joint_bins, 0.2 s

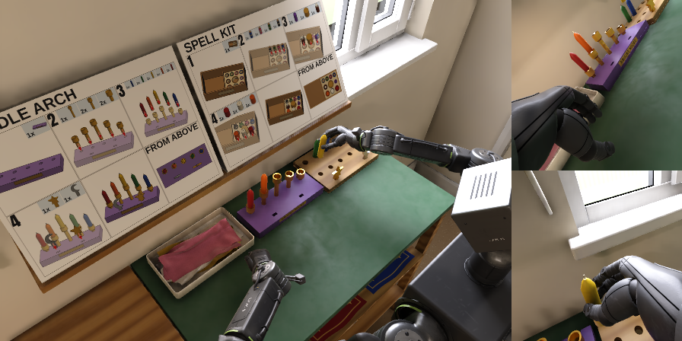R joints 56 57 -54 107 34 -50 113, 639 -225 175, 52 63 -57, 77 -63 0, 14, tips 13 26 104, 20 53 105, 4 54 104, -8 36 47, -19 36 43. L joints 102 68 -122 130 37 -39 62, 467 186 69, 15 -7 -99, -88 45 -17, 38, tips 13 -14 105, 18 -64 105, 3 -64 105, -10 -65 102, -23 -67 92. Torso joints 653. Base. Camera 19 597 1091, 53 -45 -72, -65 -76 0

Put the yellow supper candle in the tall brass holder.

134 116 123 128 120 118 135 0 128 128 128 128 128 128 128 128 128 128 128 128 128 128 128 128 128 128 128 128 128 128 119 128 128 128 128 128 128 128 128 128 128 128 128 128 128 128 128 128 128 128
